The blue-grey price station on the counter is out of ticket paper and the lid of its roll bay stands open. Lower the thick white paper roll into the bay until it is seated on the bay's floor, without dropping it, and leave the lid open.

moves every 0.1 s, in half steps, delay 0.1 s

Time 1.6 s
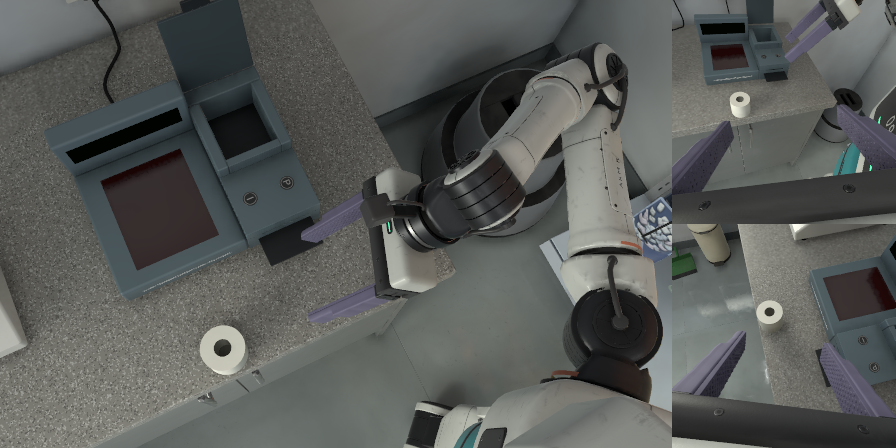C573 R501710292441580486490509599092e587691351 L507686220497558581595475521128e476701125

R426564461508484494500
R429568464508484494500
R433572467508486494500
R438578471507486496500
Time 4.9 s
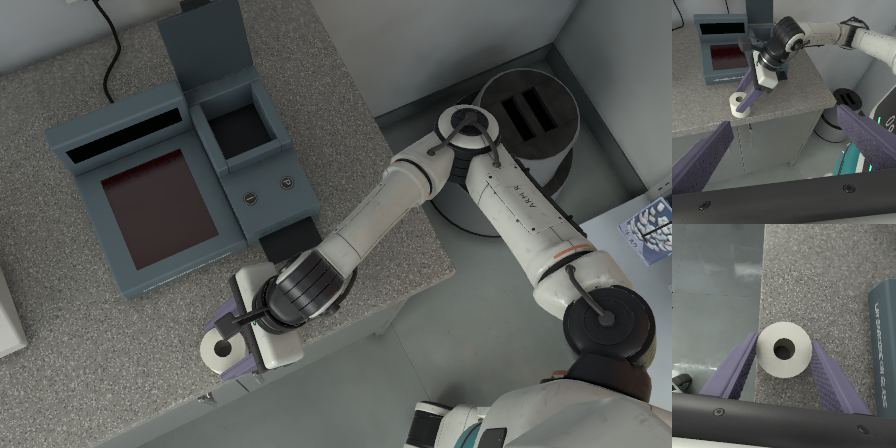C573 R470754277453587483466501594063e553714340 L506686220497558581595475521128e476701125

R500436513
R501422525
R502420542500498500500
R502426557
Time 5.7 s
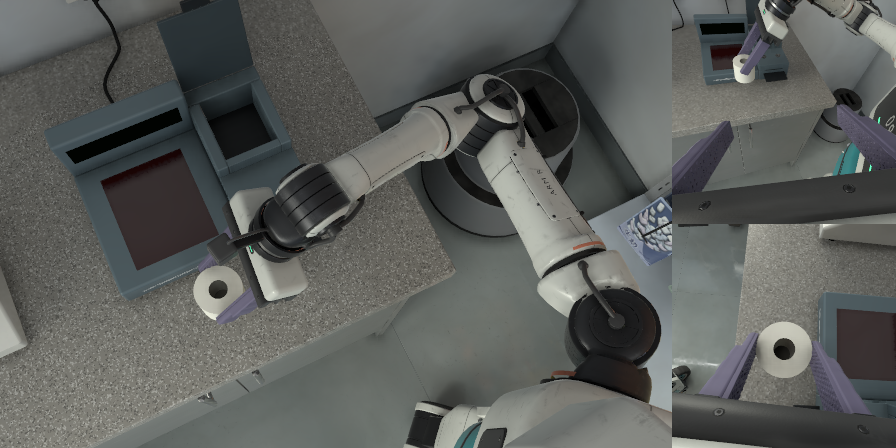C573 R471727295454587482464500593063e558701345 L506686220497558581595475521128e476701125

R504476591500496500500
R503482593
R503486595502498501500
R505490595502498501500
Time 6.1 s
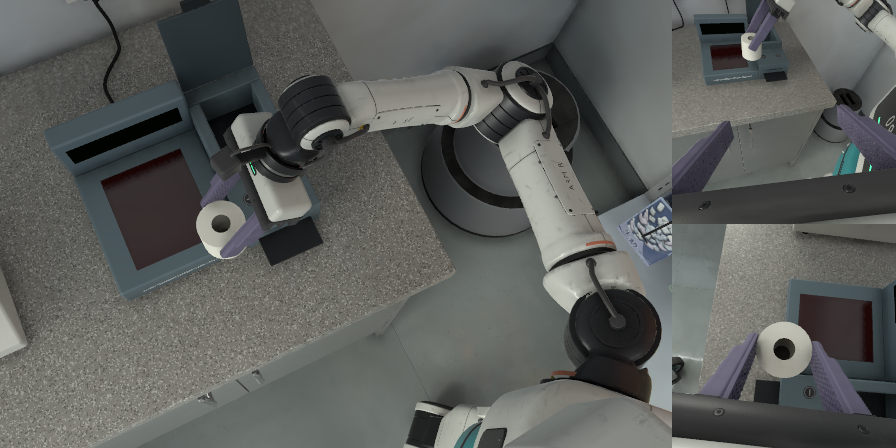C573 R472721315455587480461501592063e566699348 L507686220497558581595475521128e476701125

R505496595502498501500
R504500597502498501500
R503502595502498501500
R503506593502498501500
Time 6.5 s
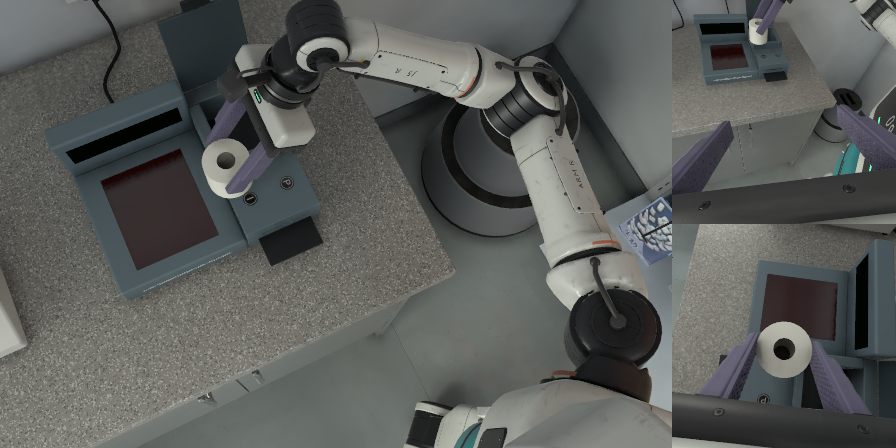C573 R473720337455587479459500591063e570697349 L507686220497558581595475521128e476701125

R504510583502498499500
R502512570
R501514552500500500500
R502514536
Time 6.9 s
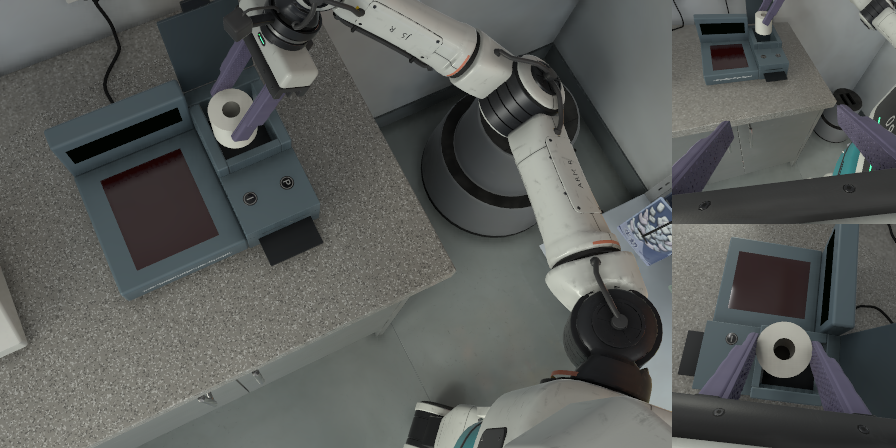C573 R474722355456587479457500590063e568696349 L507686220497558581595475521128e476701125

R501508519502500501500
hold
hold
hold
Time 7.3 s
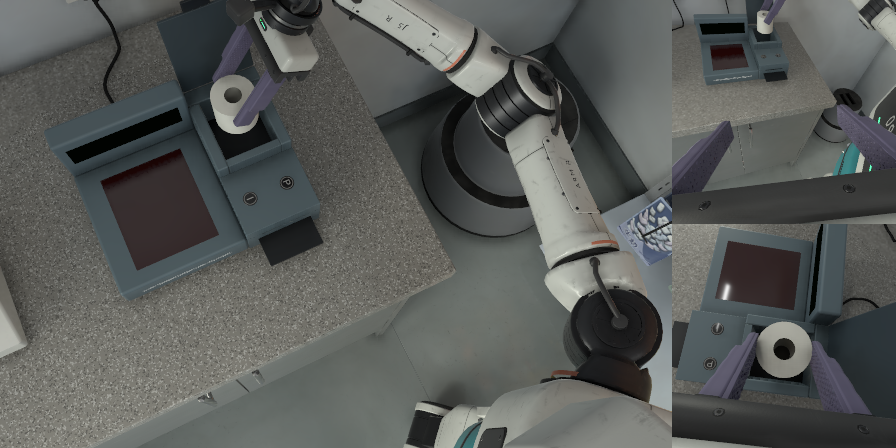C573 R474724360455587479457500590063e567697349 L506686220497558581595475521128e476701125

R502514499
R502532499
R501550498
R500560500
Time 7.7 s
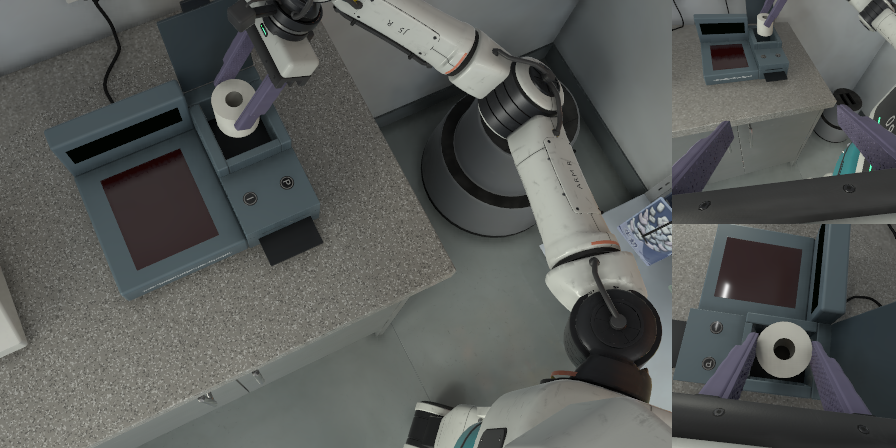C573 R474728360455587479457500590063e569698349 L507686220497558581595475521128e476701125

R501560498
R502552499
R502540501
R500530500
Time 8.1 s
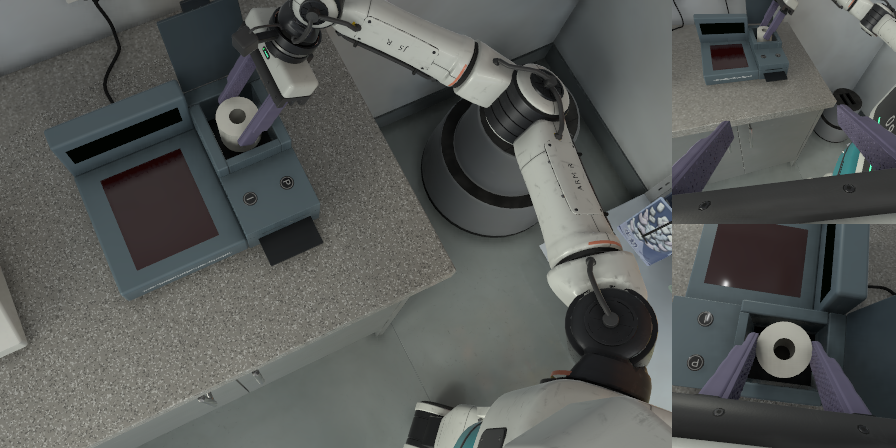C573 R474741360455587479457500590063e572702349 L506686220497558581595475521128e476701125

R500520500
R500514500
R500510500
R500508500
